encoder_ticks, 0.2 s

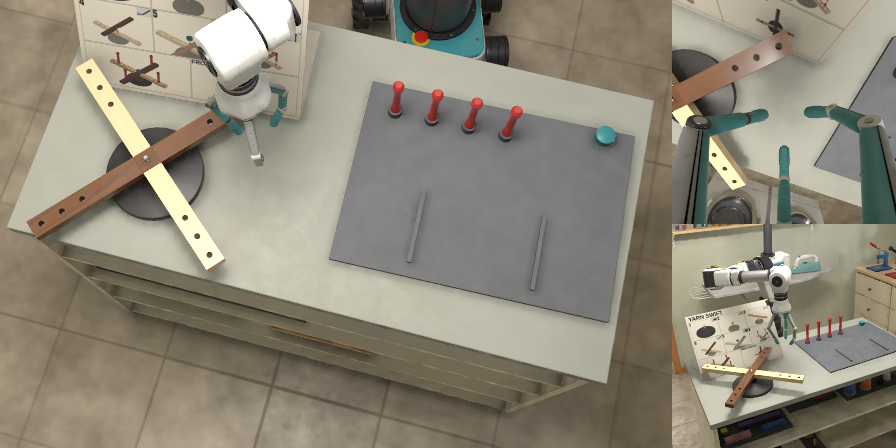R joints 119 62 -104 96 102 -94 -35, 598 -420 149, 1 2 -100, 38 92 2, 58, tips 0 -30 199, 32 19 199, -33 19 199. Torso joints 282. Base. Camera 1151 -298 1422, -29 0 -96, 4 100 -1
3400,2756,862,3137,3204,973,1653,58,0,-30,199,32,19,199,-33,19,199,282,0,0,2048

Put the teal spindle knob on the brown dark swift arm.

3401,2717,870,3195,3227,987,1641,52,0,-32,200,28,16,200,-29,17,200,282,0,0,2048
